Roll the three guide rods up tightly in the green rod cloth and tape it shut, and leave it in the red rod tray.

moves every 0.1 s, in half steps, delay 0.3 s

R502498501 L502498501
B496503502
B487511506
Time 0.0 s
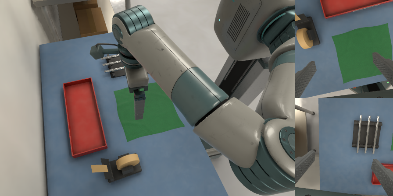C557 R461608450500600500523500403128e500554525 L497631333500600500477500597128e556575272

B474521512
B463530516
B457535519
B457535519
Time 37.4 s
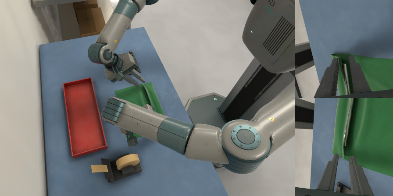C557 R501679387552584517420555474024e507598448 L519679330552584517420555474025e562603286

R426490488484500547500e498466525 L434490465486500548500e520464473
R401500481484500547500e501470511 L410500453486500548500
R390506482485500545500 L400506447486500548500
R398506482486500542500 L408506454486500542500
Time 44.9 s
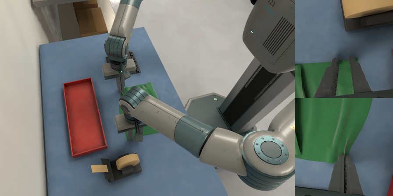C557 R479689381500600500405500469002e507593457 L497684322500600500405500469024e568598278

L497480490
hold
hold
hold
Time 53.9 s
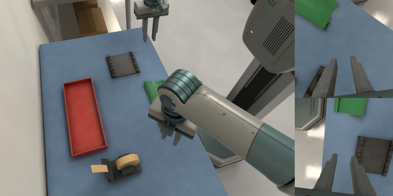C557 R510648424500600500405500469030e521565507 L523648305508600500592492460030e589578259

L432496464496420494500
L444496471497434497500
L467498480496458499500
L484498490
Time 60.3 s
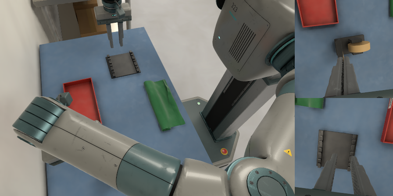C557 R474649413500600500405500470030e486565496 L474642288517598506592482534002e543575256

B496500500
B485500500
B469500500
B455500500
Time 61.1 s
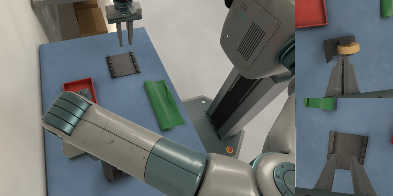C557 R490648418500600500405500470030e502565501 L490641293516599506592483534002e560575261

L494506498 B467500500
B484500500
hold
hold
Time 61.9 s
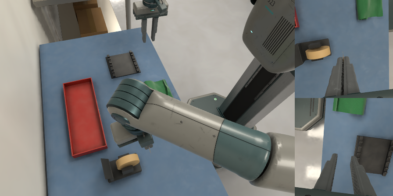C557 R509649424500600500405500470030e521565507 L508643299517598506592482534002e579576267

hold
hold
hold
hold
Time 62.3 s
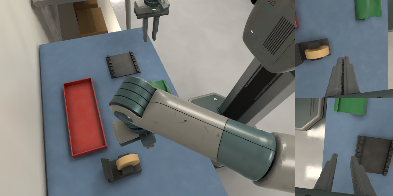C557 R510648424500600500405500470030e522565507 L510642300516599506592483534002e579575267

hold
L511498499501518503500
L519500500503538505500
L532502500504562508500
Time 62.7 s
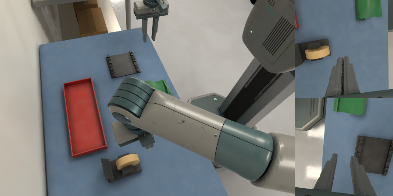C557 R510649424500600500405500470030e522565507 L510642300516599506592483534002e579575267

L538502500504578508500
L545502498506588508500
L545502498506592508500
L545502498505592510500
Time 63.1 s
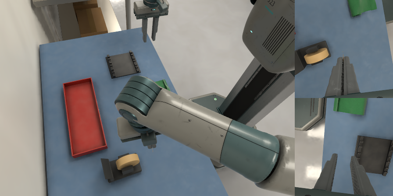C557 R509649424500600500405500470030e522565507 L513642300514599503599486508002e582576264

R501500496500500500530 L544502500505594510500
R505508479 L547502499505594510500
R509518455 L547502499506594508500
R516532421 L544502500506594508500e544508470
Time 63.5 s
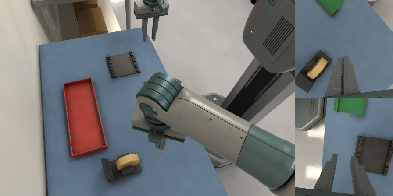C557 R510649424500600500405500470031e522565507 L520643299509600499590491458002e589577259

R519542394 L544504500506594508500e541510474
R523550377 L544504502504594508500e540508476
R525552371 L543504504504594506500e537514477
R525554369 L542506506503594503500e532512481
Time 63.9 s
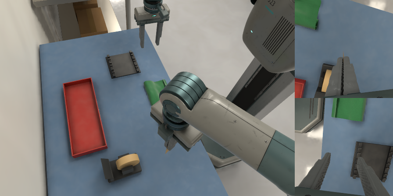C557 R511653414500600500405500470060e517566497 L527643299503600498557497418002e596579254

R525552369 L539506509504594501500
R525554369 L539508511502594501500
R523552369e484536360 L536508512500594500500
R523554370e492538360 L536508512500594500500
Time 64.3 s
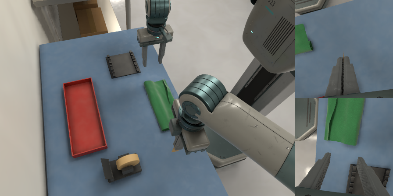C557 R515662393500600501405500470060e510570474 L533645300500600499509499400002e602580250

R523552375 L536508512500594500500
R521544395 L538508513501594498500
R518534417 L537508515501594498500
R510518451 L537508515501594498500e513506494
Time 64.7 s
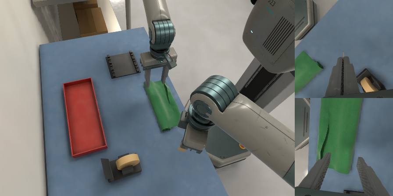C557 R518670372500600501405500470060e508575452 L539646301499600500458499409002e605582249

L535506516500592500500
L532506513500580500500
L526504511500566500500
L516502508500542500500
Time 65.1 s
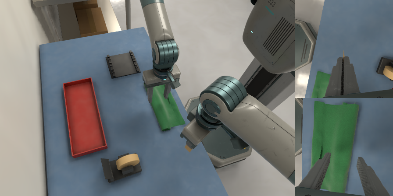C557 R520675361500600501405500470060e509579441 L544648303500600500418500442002e608584247

hold
hold
hold
hold
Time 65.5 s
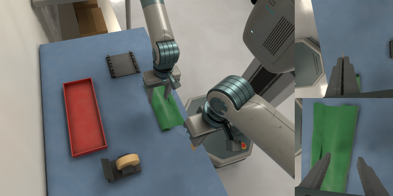C557 R520675361500600500405500470060e509579441 L547649304500600500405500468002e610585247

hold
hold
hold
L501498504
hold
L501498504500502500500
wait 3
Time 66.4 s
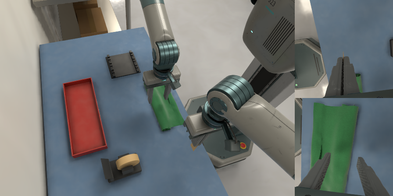C557 R520675361500600500405500470060e509579441 L547649305500600500405500469002e610585247

R503520503
R505538504500498500500
R505550504
R505548504
R503540503
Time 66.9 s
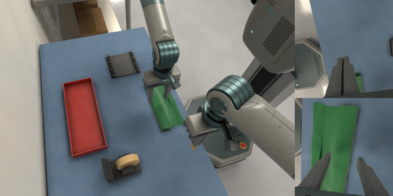C557 R520676361500600500405500470060e509581441 L547649305500600500405500470002e610585247

R503536503
R501530503
R501524503
R499518502
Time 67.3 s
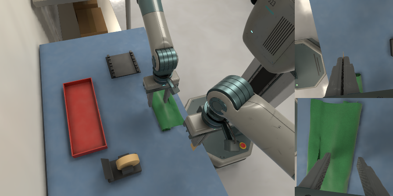C557 R521684362500600500405500469060e509586440 L547649305500600500405500470002e610585247

R501516503
hold
hold
hold
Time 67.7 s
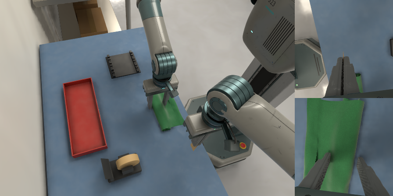C557 R521688362500600500405500469060e509588439 L547649305500600500405500470002e610585247

R501502503500500500460
R501502503500500500460
R501502503500500500460
R501502503499500502490
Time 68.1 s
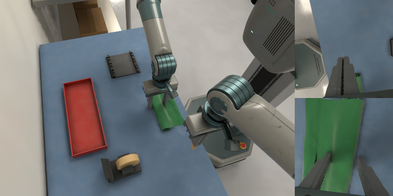C557 R521689362500600500405500469056e509589439 L547649305500600500405500470002e610585247

R501502503499500502490
R501502503500500500490
R501502503500500500500
hold
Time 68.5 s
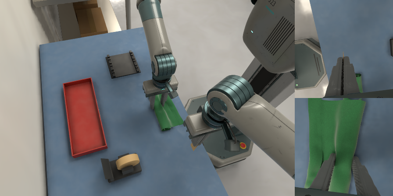C557 R521689362500600500405500469038e509589439 L547649305500600500405500470002e610585247

hold
R501490503
R501476503
R497462501
R492446497
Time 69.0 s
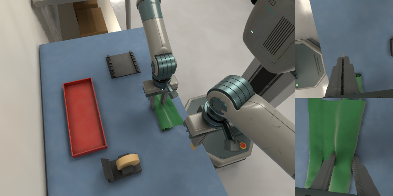C557 R521689362500600500405500469038e509589439 L547649305500600500405500470002e610585247

R480428495e503454505
R467408491
R452396486
R441394482
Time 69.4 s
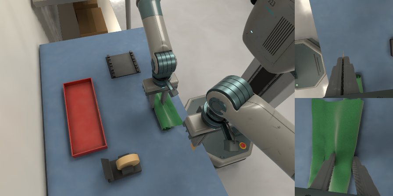C557 R520684361500600500405500469038e509585440 L547649305500600500405500470002e610585247

R429414480
R421438477499502502500
R423472478
R433496479
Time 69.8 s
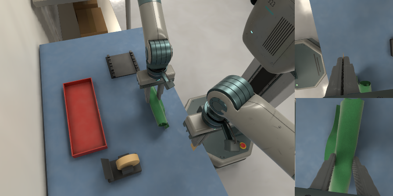C557 R512669359501600500405501469038e510576440 L547649305500600500405500470002e610585247

R469522492
R505540504
R537550515
R550550519
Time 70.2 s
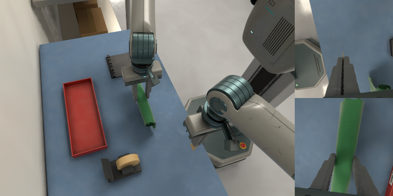C557 R500665355500600500405500470038e510578437 L547649305500600500405500470002e610585247

R559548520
R561546521
R561542521e497520501
R561536521501500498500e498512506
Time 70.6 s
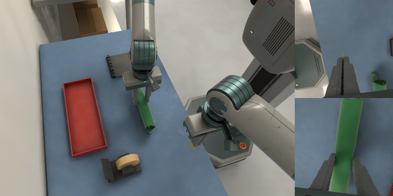C557 R505673356499600500405499470038e509582439 L547649305500600500405500470002e610585247

R559532520
R559530520
R555524519
R551522517
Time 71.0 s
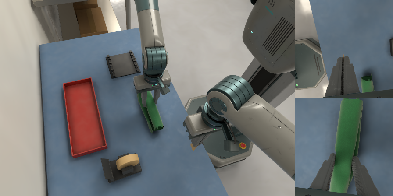C557 R514680359500600500405500470038e509584439 L547649305500600500405500470002e610585247

R539518515
R528516512
R516514508
R511516506498500499512
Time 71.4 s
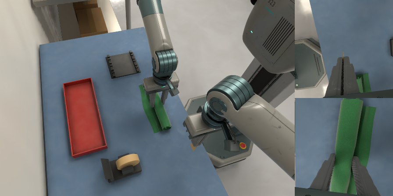C557 R523685362500600500405500470038e509586440 L547649305500600500405500470002e610585247

R508512503
hold
hold
hold
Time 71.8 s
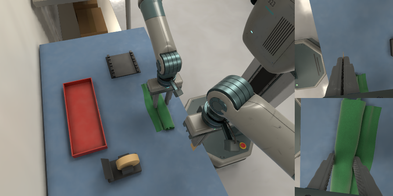C557 R525688363500600500405500470050e509588440 L547649305500600500405500470002e610585247

hold
R501480503
R501460503500500500540
R501440503500504500540
R501432503500512500540
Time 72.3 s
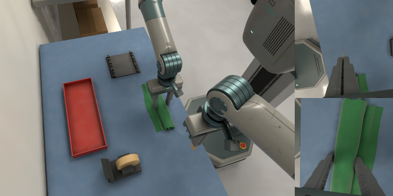C557 R526689363500600500405500470050e509588440 L547649305500600500405500470002e610585247

R503444505500532500520e503462505
R505464504500552500500e503474497
R505482504500570500500e503480499
R508492503500580500500e501492496
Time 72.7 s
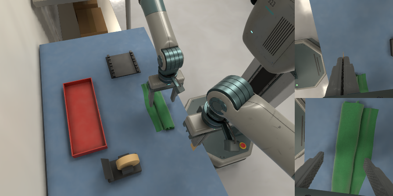C557 R526680363500600500404500473104e509582441 L547649305500600500405500470002e610585247

R505494504500584500500e501496496
R507496504500584500500
R505496504500584500500
R507496504500584500500
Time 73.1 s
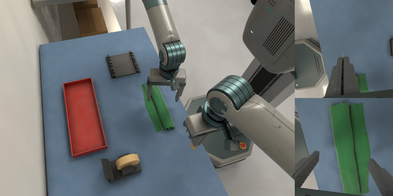C557 R526677363500600500401500510110e509579441 L547649305500600500405500470002e610585247

R505496504500586500500
R507496504500586500500e501494496
R507496504500586500500e502494494
R507496504500582500500e502494494
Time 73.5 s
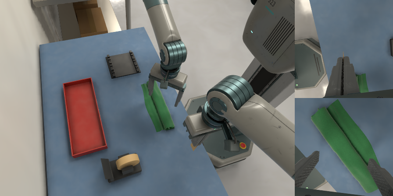C557 R527677364500600500416500554110e509578441 L547649305500600500405500470002e610585247

R505496504500572500500e502496494
R505496504500558500500
R503496503500538500500
hold
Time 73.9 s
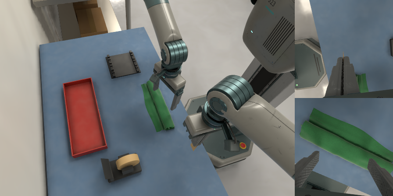C557 R528676364500600500450500586110e510577441 L547649305500600500405500470002e610585247

hold
hold
hold
R499518502
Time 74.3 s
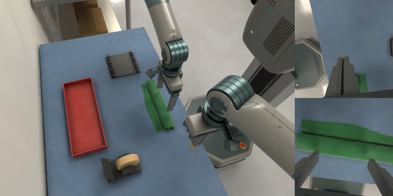C557 R528676364500600500469500595110e510576440 L547649305500600500405500470002e610585247

R497534501
R499544502500498500500
R500542500
R500532500
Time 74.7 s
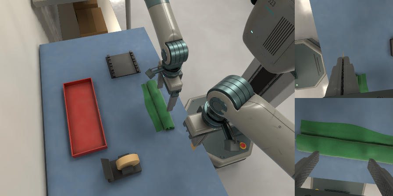C557 R528678364500600500469500595110e509578440 L547649305500600500405500470002e610585247

R501522503
R501514503
R501512503
R501512503
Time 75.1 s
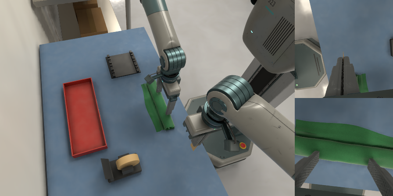C557 R528684364500600500469500595110e509582439 L547649305500600500405500470002e610585247

R501512503
hold
R499512502
R492512499
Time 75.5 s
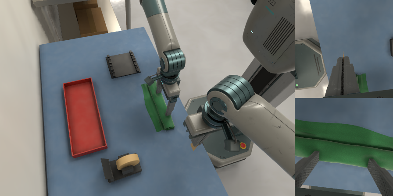C557 R528686364500600500469500595110e509583439 L548649305500600500405500470002e610585247

R482510498
R472510495
R467510493500502500500
R465512492
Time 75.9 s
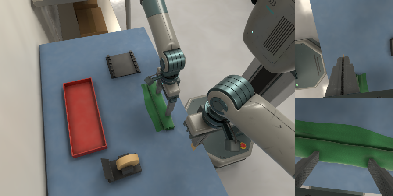C557 R527686363500600500468500595110e509583439 L548649305500600500405500470002e609585247

R465512492 L501498503
R468512494
R468512494
hold
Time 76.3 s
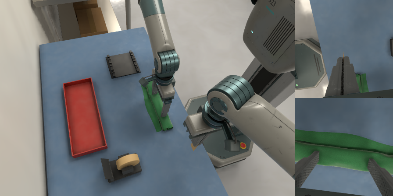C557 R522686361500600500469500595110e509584439 L548649305500600500405500470002e609585247

R485512501
hold
hold
hold
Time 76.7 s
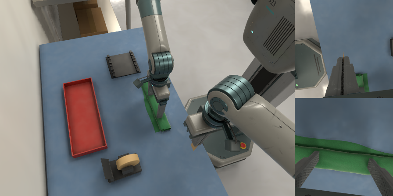C557 R518686360500600500469500595110e509585438 L548649305500600500405500470002e609585247

hold
hold
R501512504
hold
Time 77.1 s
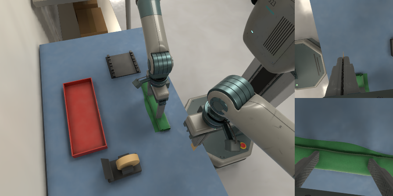C557 R517686360500600500469500595110e509585438 L548649305500600500405500470002e609585247

hold
R503492505e501492496
R508476507e501480503
R523476512e501478503
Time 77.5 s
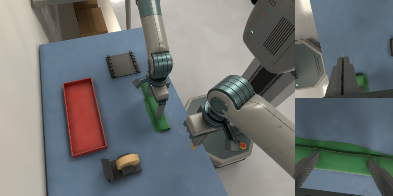C557 R517686360500600500469500595110e509585438 L548649305500600500405500470002e609585247

R537482515
R535498514
R522510510
R509514505
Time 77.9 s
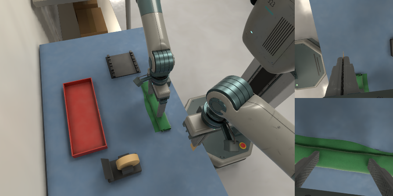C557 R520683361500600500469500595110e509582439 L547649305500600500405500470002e610585247

R504516501
R502514501
R502512501
R501508503
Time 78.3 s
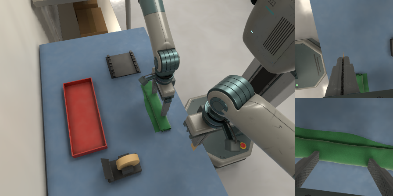C557 R523685362500600500469500595110e509583439 L547649305500600500405500470002e610585247

hold
R492508499
R482508496
R473508493
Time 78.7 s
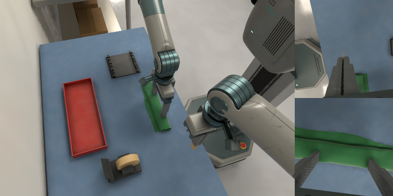C557 R523686362500600500469500595110e509583439 L548649305500600500405500470002e610585247

R467508493
R465508492
R465508492
R467508493
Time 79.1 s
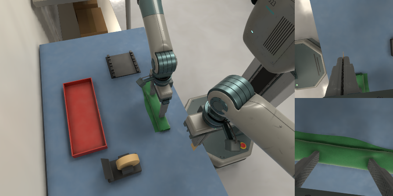C557 R519686361500600500469500595110e509584438 L548649305500600500405500470002e610585247

R468506494
R480490497
R495476503
R518476508
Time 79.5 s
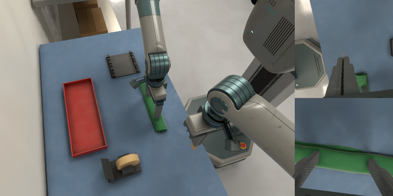C557 R514685359500600500469500595110e509585438 L548649305500600500405500470002e610585247

R535484514
R535500514
R522510510
R509514505
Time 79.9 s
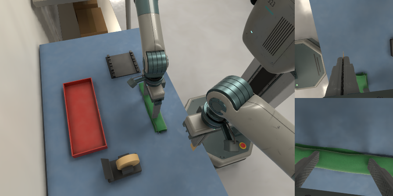C557 R515683360500600500469500595110e509583438 L547649305500600500405500470002e610585247

R504516501
R502514501
R501512503
R501508503
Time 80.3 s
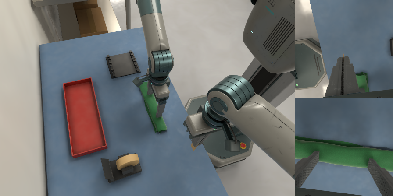C557 R517685361500600500469500595110e509584439 L547649305500600500405500470002e610585247

hold
R492508499e501506490
R482508498e501508490
R472508495e501510490
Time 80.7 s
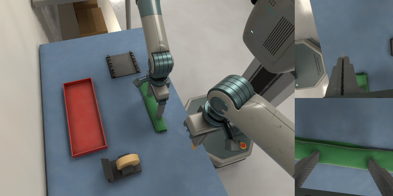C557 R518686360500600500469500595110e509585438 L548649305500600500405500470002e610585247

R467508493e501512490
R467510493
R465510492
R467510493
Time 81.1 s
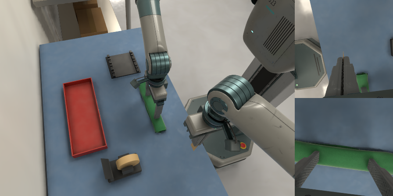C557 R514685359500600500469500595110e509585437 L548649305500600500405500470002e610585247

R468510494
R478510497
hold
hold
